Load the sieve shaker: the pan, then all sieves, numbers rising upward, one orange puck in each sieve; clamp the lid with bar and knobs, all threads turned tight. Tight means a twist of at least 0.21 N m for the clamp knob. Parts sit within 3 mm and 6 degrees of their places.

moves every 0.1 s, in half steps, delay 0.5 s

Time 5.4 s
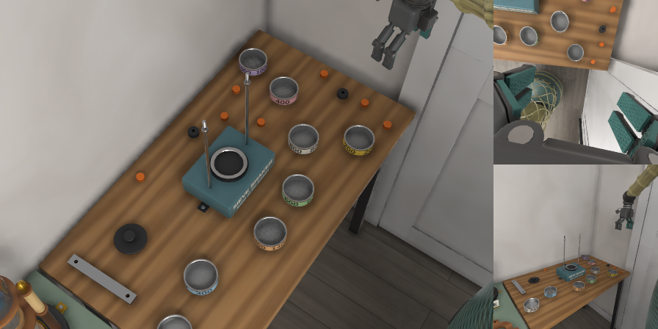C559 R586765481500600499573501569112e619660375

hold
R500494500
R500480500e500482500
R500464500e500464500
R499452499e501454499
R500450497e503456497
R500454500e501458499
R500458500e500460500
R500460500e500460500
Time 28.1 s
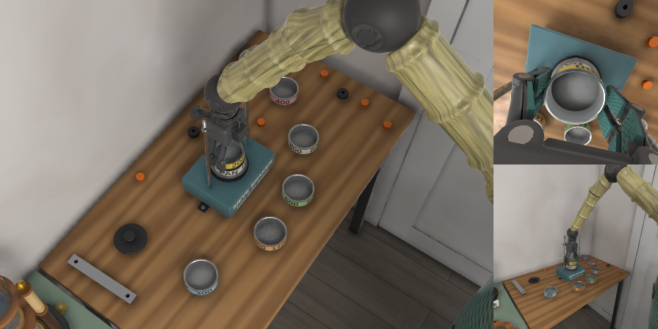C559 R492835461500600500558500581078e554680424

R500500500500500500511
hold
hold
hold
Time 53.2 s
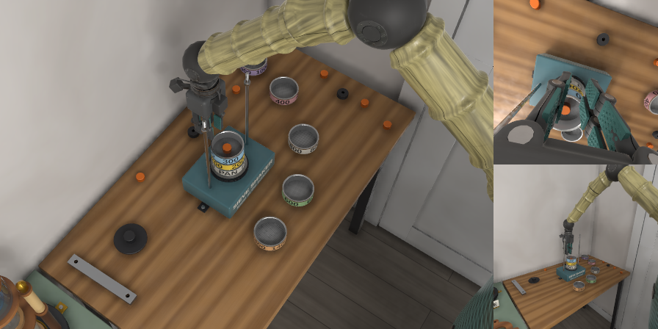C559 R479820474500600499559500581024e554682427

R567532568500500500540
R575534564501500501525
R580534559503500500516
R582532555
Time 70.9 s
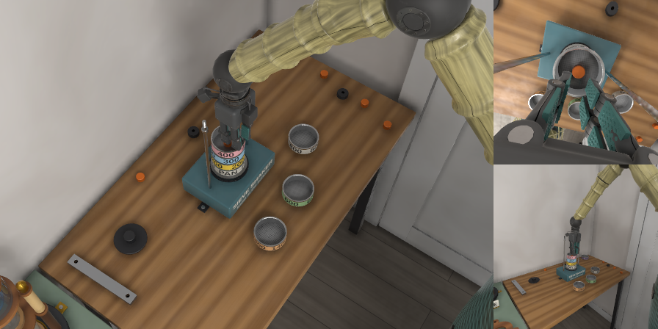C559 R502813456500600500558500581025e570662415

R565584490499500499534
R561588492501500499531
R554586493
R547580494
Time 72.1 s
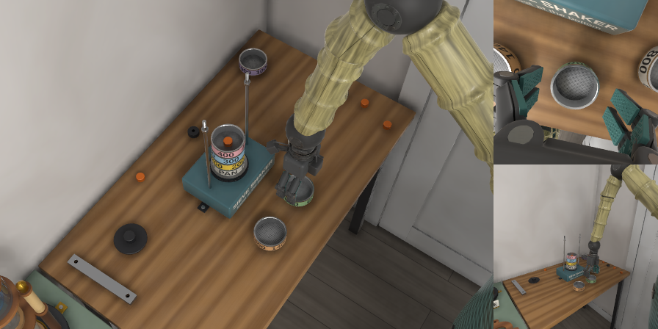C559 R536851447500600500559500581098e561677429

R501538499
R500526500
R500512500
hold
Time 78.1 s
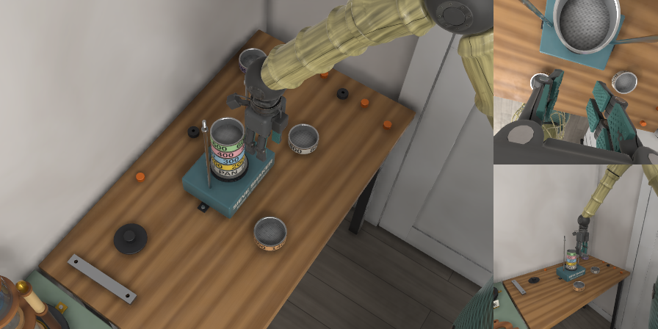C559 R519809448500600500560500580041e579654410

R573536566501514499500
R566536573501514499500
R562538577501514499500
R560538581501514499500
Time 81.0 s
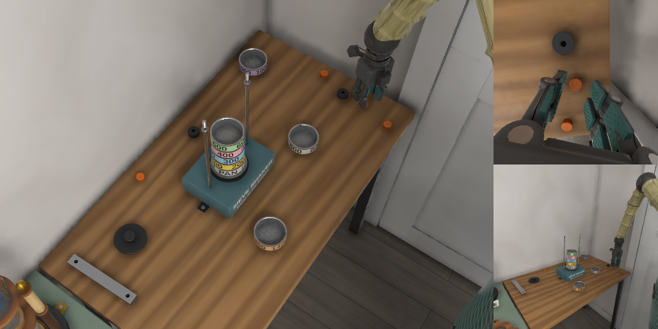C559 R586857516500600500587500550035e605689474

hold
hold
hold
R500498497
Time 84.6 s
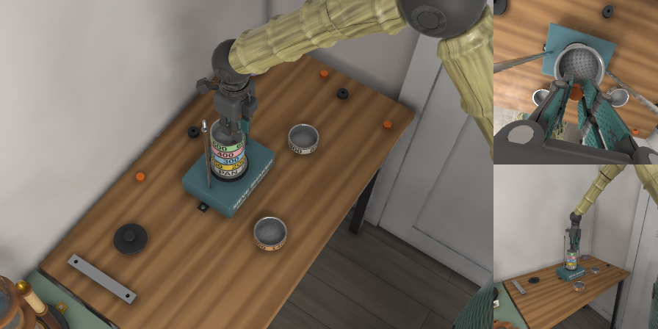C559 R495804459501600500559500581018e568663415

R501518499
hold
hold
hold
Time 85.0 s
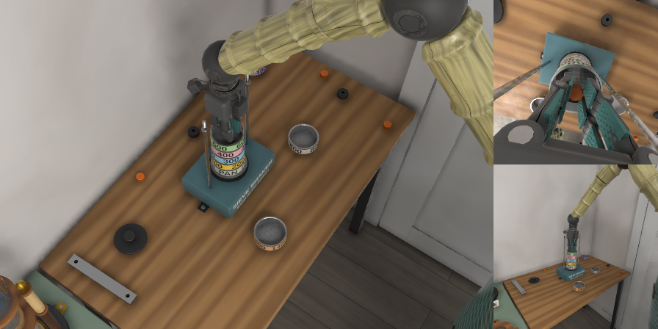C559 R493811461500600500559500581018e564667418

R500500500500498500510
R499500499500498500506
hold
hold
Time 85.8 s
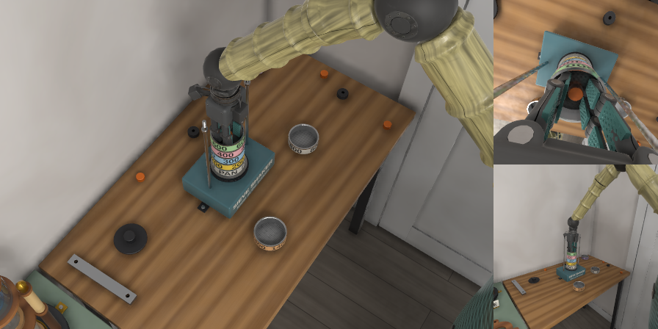C559 R493814461500600500558500581025e563668419

R513466490
R532476481
R552486470
R565494466
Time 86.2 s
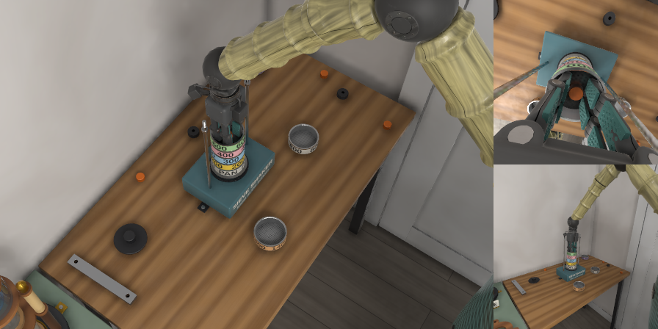C559 R493812461500600500558500581025e565666418

R567502469
R557514487
R551526507499502499514
R554542526
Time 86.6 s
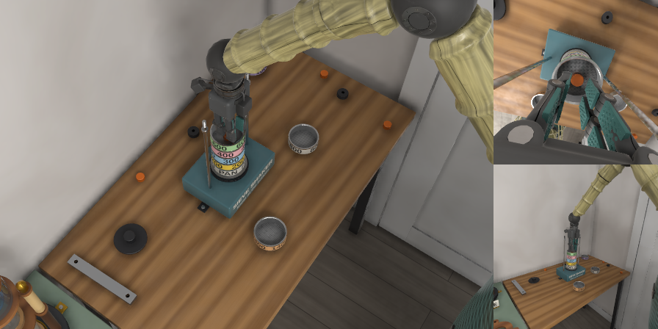C559 R498806458500600500558500581025e571660414

R560556540500500500540
R562566548500500500533
R559570554500500500540
R555572558500500500525
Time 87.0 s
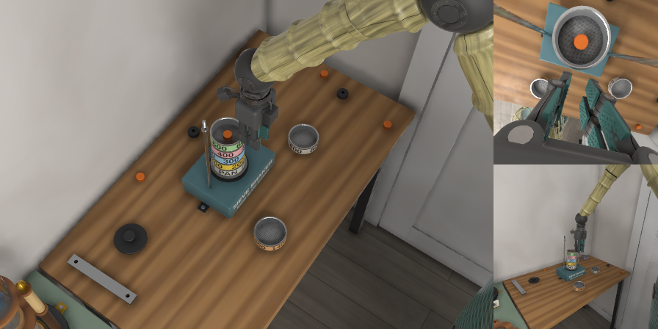C559 R511807453500600500559500581025e576657414

R552572561500500500513
R549574561
R548574559
R544572555
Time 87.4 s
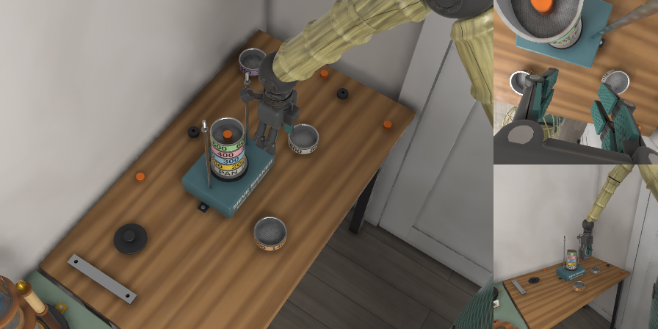C559 R524820462500600500559500581076e577662427

R537566548
R526554533
R515540519
R507520507
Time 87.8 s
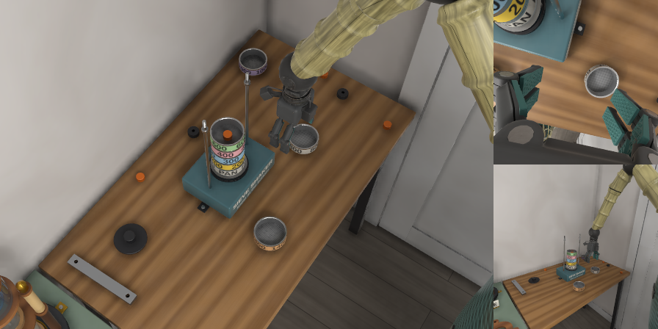C559 R533834474500600499559501581098e578670439

hold
hold
hold
hold
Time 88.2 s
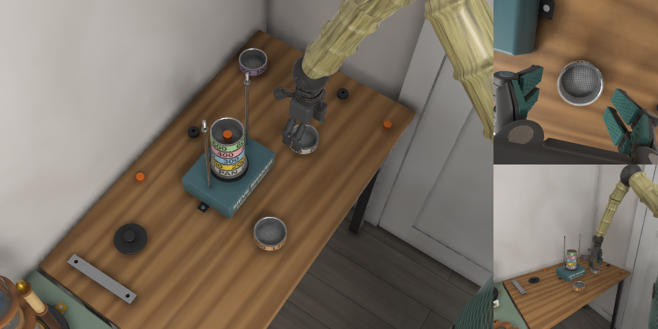C559 R542850485500600499559501581098e577682453

hold
R499518499
R499534499501500499497
R499538499
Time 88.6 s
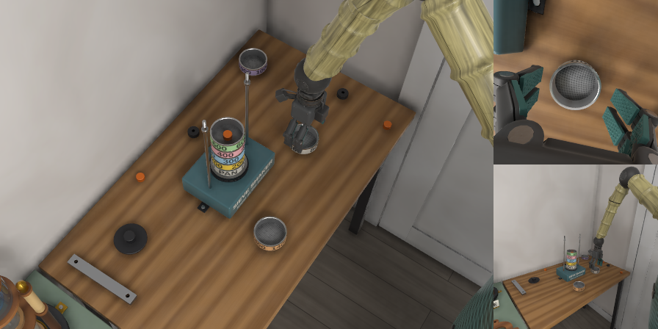C559 R542851486500600500559501581098e577683453

R499528499
R501512499
hold
R500498500
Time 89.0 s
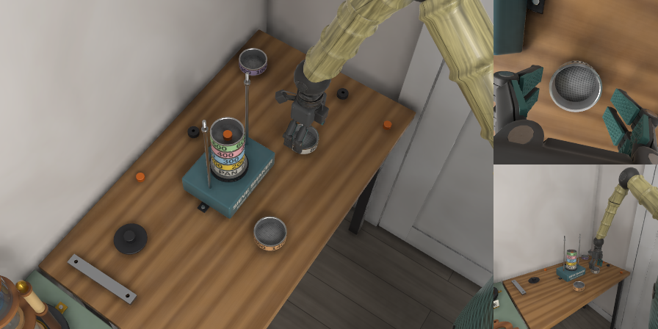C559 R542854485500600500559500581098e576684454

R500500500500500500473
hold
hold
hold
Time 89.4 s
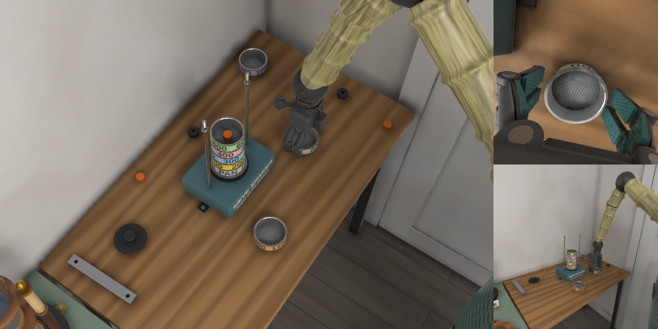C559 R542859485500600500559500581095e573688455

hold
hold
R500490497
R497476494
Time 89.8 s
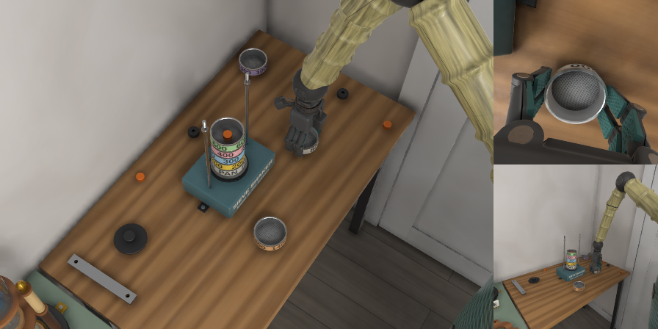C559 R542859486500600500559500581079e573688455

R491456484
R485440467
R479428454
R473422445
R472420438
R474422434
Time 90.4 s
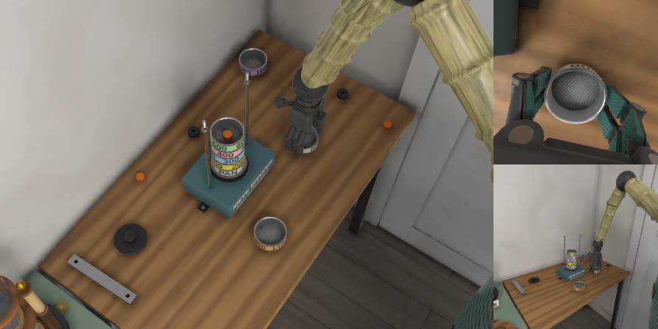C559 R541856485500600500559500581079e574685453

R474426431
R475428427
R472428430
R468428431
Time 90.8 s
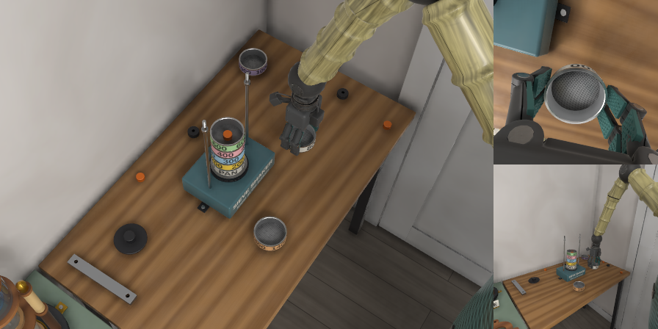C559 R537840475500600501559499581079e575671439

R461432441
R453438453
R444446473
R435456493
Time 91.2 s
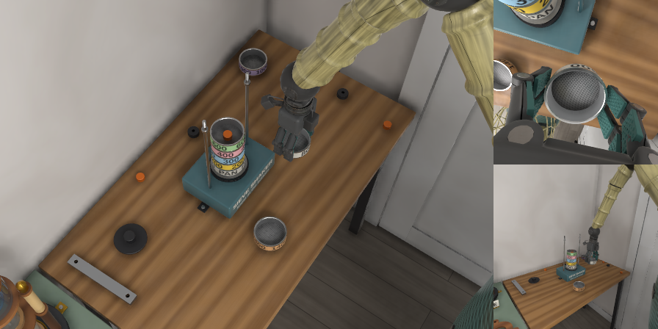C559 R532826462500600501559499581079e577662427

R426466512499500501500e489510505
R417474532
R417484543
R422492546
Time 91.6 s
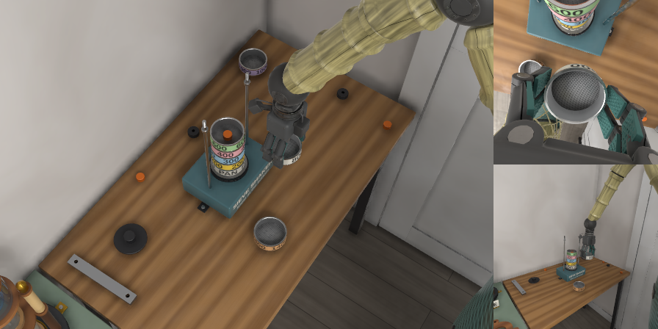C559 R524811449501600501559499581079e580654412

R437496541
R455500531
R474502519
R488500508
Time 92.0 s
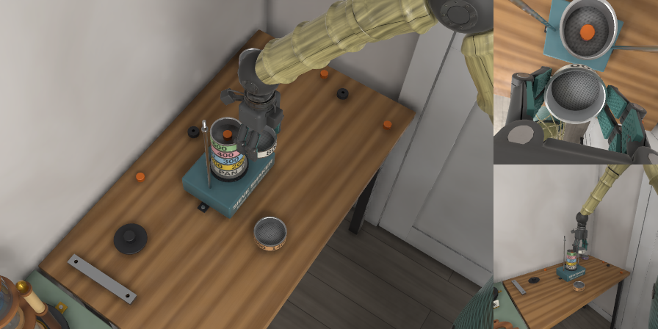C559 R506803452501600500559500581079e575657412

hold
R501498499
hold
hold
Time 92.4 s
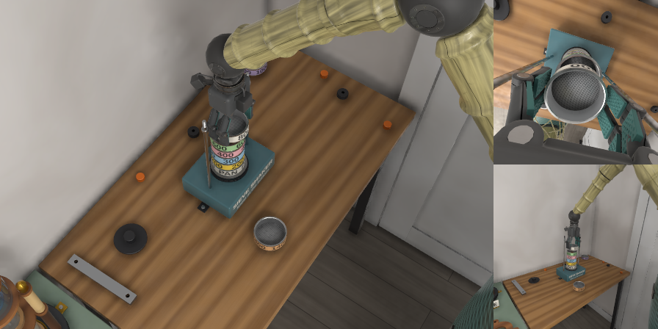C559 R493803460500600500559500581079e569663416

R500510500
R500520500
R500522500
R500516500
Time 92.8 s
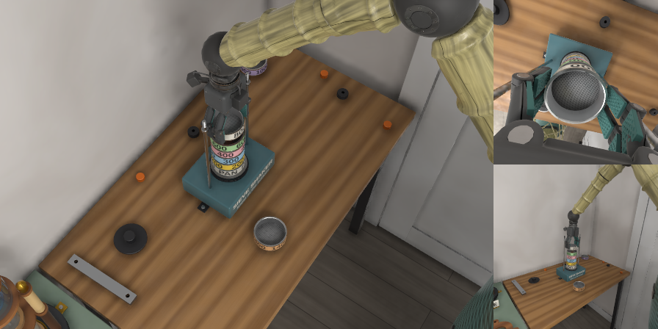C559 R493803460500600500559500581079e569663416

R500510497
R500506497
hold
R500502500
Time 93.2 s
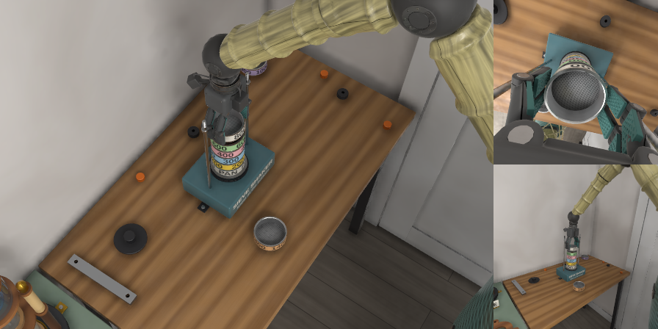C559 R493805461500600500559500581079e568664417

hold
hold
R500500500
hold
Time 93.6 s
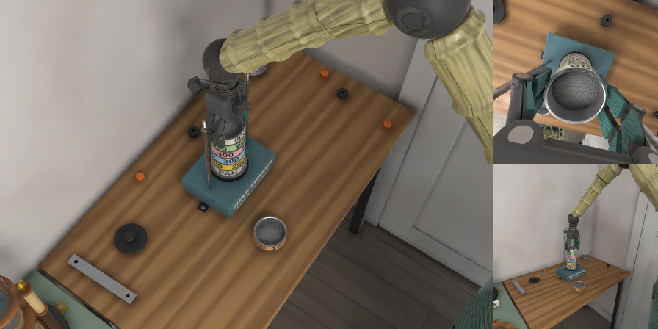C559 R493808460500600500559500581079e566665417

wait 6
R500500500500500500510
hold
hold
hold
R500494497
R500482497
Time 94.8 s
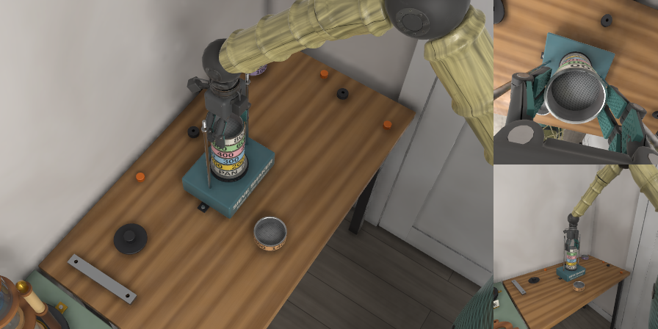C559 R493808461500600500559500581079e566665417

R503470497
R513470490
R527476482500500500488
R550482466
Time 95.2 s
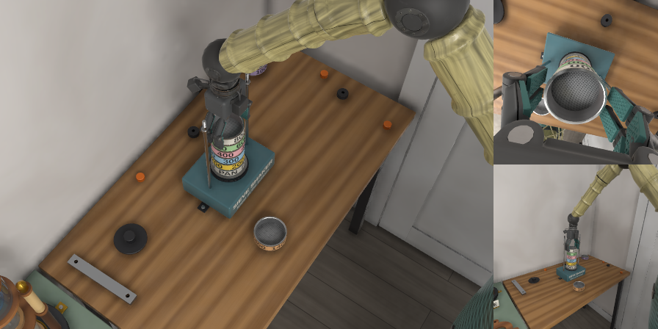C559 R493808461500600500559500581089e566665417

R569486454500500500467
R585490444
R594492442500502500474
R596496445499504499500
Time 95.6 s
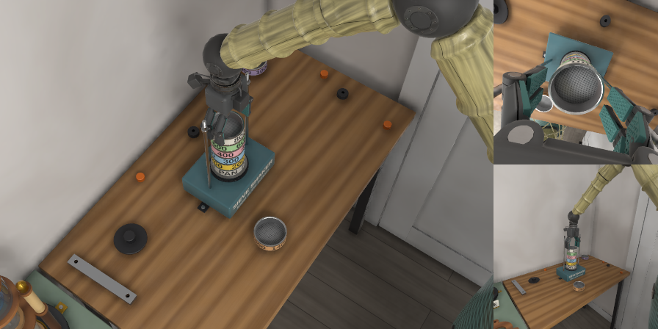C559 R495802459500600500559500581089e571661415

R598502446499506499495
R599506450499508499500
R602508456499510499500
R603514469499510499500
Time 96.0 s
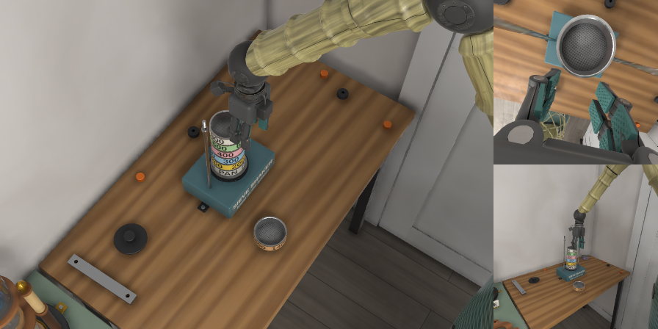C559 R510800449500600500559500581051e582651407

R601522484499510499500
R592530507500512497500
R580538529501512499500
R568546551500510500500
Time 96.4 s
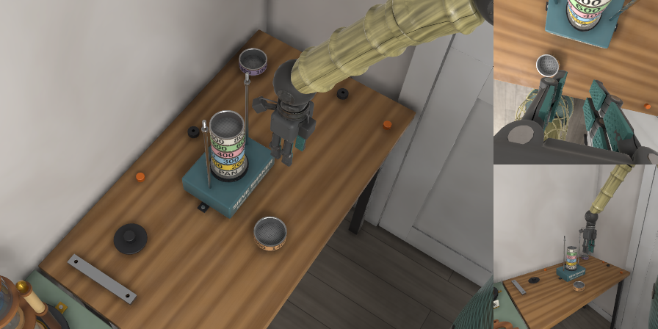C559 R529800439499600500562500578038e591645402

R557552570499510499500
R549554583500512497500
R539554590501512499500
R533552590501512499500
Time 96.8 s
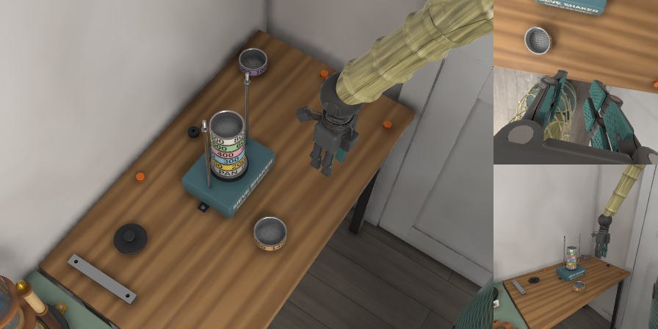C559 R553806437500600500569500572038e599642404

R534552591501512499500
R537552592503512500500
R546552586503512500500
R559548577503512500500
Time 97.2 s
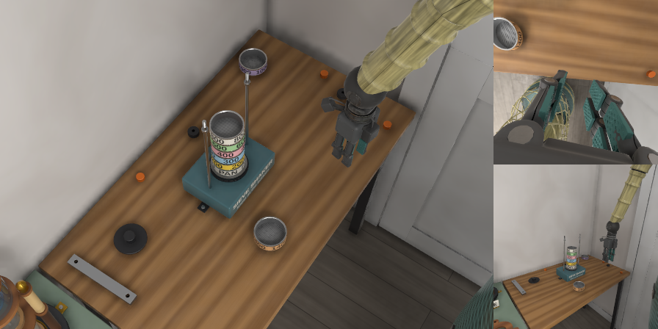C559 R565817453500600499575501566038e598649423

R569546570503512500500
R575546567501510499500
R576546566501508499500
R570546563501506499500
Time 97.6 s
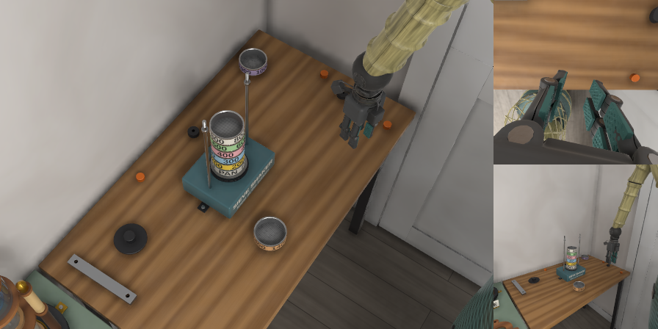C559 R571827470500600499580501560038e599657437

R562546554501504499500
R543540539
R523532522
R508516509
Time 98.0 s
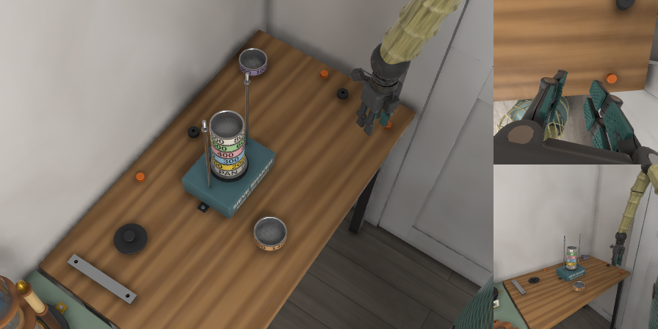C559 R586838485500600499585501553038e605666453

hold
hold
R501498499
R501504499
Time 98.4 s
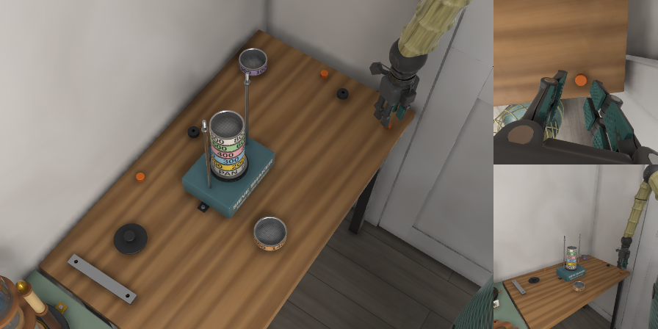C559 R599849498500600499587500550038e613676466

R499526499
R497546497500500500497
R499548499
R499534501
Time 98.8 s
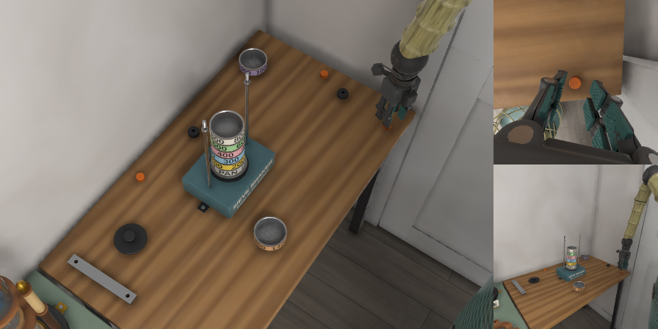C559 R600850498500600500587500550038e613677467

R501516499
R500502497
hold
R499498499500500500477
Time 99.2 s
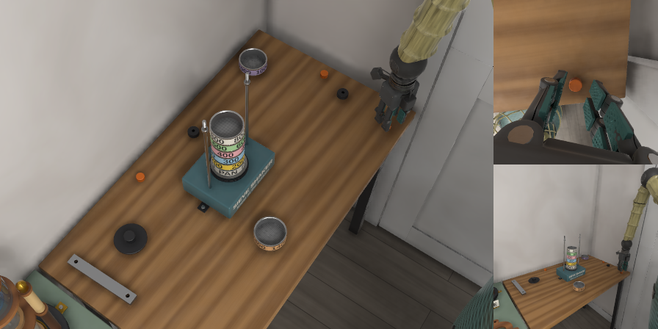C559 R600857498501600500587500550035e610683471

hold
hold
hold
R499496499
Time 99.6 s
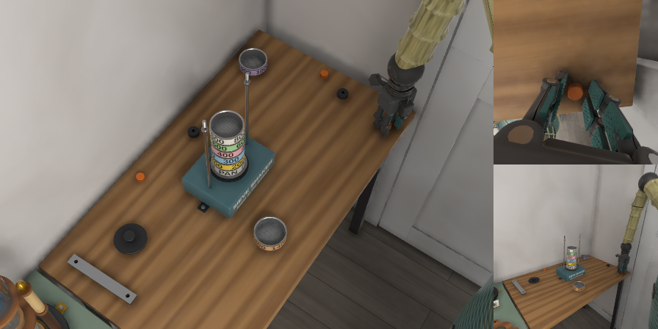C559 R600860498500600500587500550035e610685473

R497484497500500500492
R487470493
R469456482
R451444475
